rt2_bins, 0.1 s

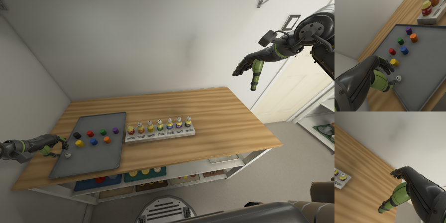R 468 -391 1120, 0 0 -100, 100 0 0, 96, tips 15 -12 123, 21 106 124, 4 106 125, -13 107 122, -28 104 102. L 416 453 847, 0 1 -100, -94 34 1, 23, tips 15 -28 125, 24 -66 125, 6 -65 125, -9 -41 66, -21 -39 59. Base. Camera 101 -12 1359, 70 -11 -71, -15 -99 0

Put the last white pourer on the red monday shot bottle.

0 128 128 128 128 128 128 0 128 128 128 128 128 128 128 128 128 128 128 128 128 128 128 128 127 128 128 128 128 195 128 128 128 128 128 128 128 128 128 128 128 128 128 128 128 128 128 128
